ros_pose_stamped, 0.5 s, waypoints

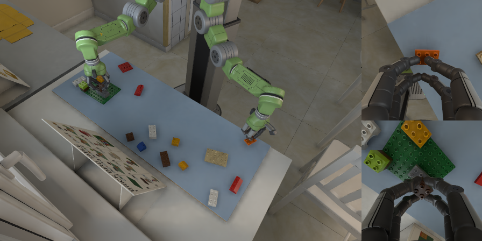R 590 29 81, 0 0 -100, -92 39 0, 2, tips 20 -8 144, 18 11 145, -18 11 145, -18 -11 145. L 135 620 56, 0 0 -100, 100 -6 0, 7, tips 18 12 146, 18 -11 146, -18 -6 144, -18 5 144. Base. Camera 747 880 919, -36 -46 -81, -83 56 6
right_pose: {position: {x: 0.5896, y: 0.0293, z: 0.0813}, orientation: {x: -0.551, y: 0.834, z: -0.001, w: 0.002}}
right_gripper: {position: 0.0021}
right_thumb: {thumb_x: 0.0199, thumb_y: -0.0075, thumb_z: 0.1445}
right_index: {index_x: 0.0184, index_y: 0.0106, index_z: 0.1453}
right_middle: {middle_x: -0.0184, middle_y: 0.0108, middle_z: 0.1451}
right_ring: {ring_x: -0.0184, ring_y: -0.0106, ring_z: 0.1454}
left_pose: {position: {x: 0.1354, y: 0.6196, z: 0.0562}, orientation: {x: -0.729, y: -0.684, z: 0.001, w: 0.000}}
left_gripper: {position: 0.0068}
left_thumb: {thumb_x: 0.0183, thumb_y: 0.0118, thumb_z: 0.1459}
left_index: {index_x: 0.0184, index_y: -0.0111, index_z: 0.1458}
left_middle: {middle_x: -0.0184, middle_y: -0.0059, middle_z: 0.1436}
left_ring: {ring_x: -0.0184, ring_y: 0.0051, ring_z: 0.1436}
base: {forward: 0.0000, left: 0.0000, turn_left: 0.000}

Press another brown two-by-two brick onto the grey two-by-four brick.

right_pose: {position: {x: 0.5896, y: 0.0274, z: 0.0771}, orientation: {x: -0.558, y: 0.830, z: 0.002, w: 0.003}}
right_gripper: {position: 0.0000}
right_thumb: {thumb_x: 0.0169, thumb_y: 0.0175, thumb_z: 0.1295}
right_index: {index_x: 0.0194, index_y: -0.0284, index_z: 0.1183}
right_middle: {middle_x: -0.0174, middle_y: -0.0282, middle_z: 0.1181}
right_ring: {ring_x: -0.0174, ring_y: 0.0294, ring_z: 0.1174}
left_pose: {position: {x: 0.1357, y: 0.6200, z: 0.0559}, orientation: {x: -0.729, y: -0.684, z: 0.001, w: 0.000}}
left_gripper: {position: 0.0000}
left_thumb: {thumb_x: 0.0183, thumb_y: -0.0007, thumb_z: 0.1399}
left_index: {index_x: 0.0184, index_y: 0.0069, index_z: 0.1367}
left_middle: {middle_x: -0.0184, middle_y: 0.0067, middle_z: 0.1373}
left_ring: {ring_x: -0.0184, ring_y: -0.0059, ring_z: 0.1376}
